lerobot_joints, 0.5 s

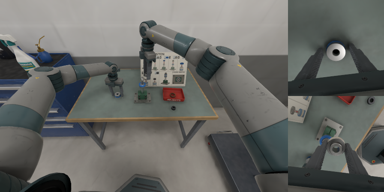R joints 94 -3 -82 54 -90 99 -60, 706 75 1026, -2 0 -100, -89 -46 2, 47. L joints 83 37 -100 70 89 -74 33, 722 326 794, 0 0 -100, -1 -100 0, 72. Torso joints 685. Base. Head 8 45. Camera 138 14 1412, 69 10 -71, 14 -99 0
{"right_j1.pos": 94.3, "right_j2.pos": -2.5, "right_j3.pos": -82.0, "right_j4.pos": 54.3, "right_j5.pos": -90.2, "right_j6.pos": 99.1, "right_j7.pos": -60.4, "right_grip.pos": 37, "left_j1.pos": 82.6, "left_j2.pos": 37.2, "left_j3.pos": -100.1, "left_j4.pos": 69.5, "left_j5.pos": 89.4, "left_j6.pos": -74.2, "left_j7.pos": 32.6, "left_grip.pos": 56, "t1.pos": 685.0, "forward.pos": 0.0, "left.pos": 0.0, "turn_left.pos": 0.0, "pan.pos": 8.2, "tilt.pos": 45.2}

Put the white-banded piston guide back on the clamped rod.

{"right_j1.pos": 95.3, "right_j2.pos": -10.7, "right_j3.pos": -82.7, "right_j4.pos": 39.7, "right_j5.pos": -91.3, "right_j6.pos": 97.8, "right_j7.pos": -66.9, "right_grip.pos": 27, "left_j1.pos": 82.7, "left_j2.pos": 37.2, "left_j3.pos": -100.1, "left_j4.pos": 69.6, "left_j5.pos": 89.4, "left_j6.pos": -74.3, "left_j7.pos": 32.7, "left_grip.pos": 56, "t1.pos": 685.1, "forward.pos": 0.0, "left.pos": 0.0, "turn_left.pos": 0.0, "pan.pos": 8.2, "tilt.pos": 45.1}
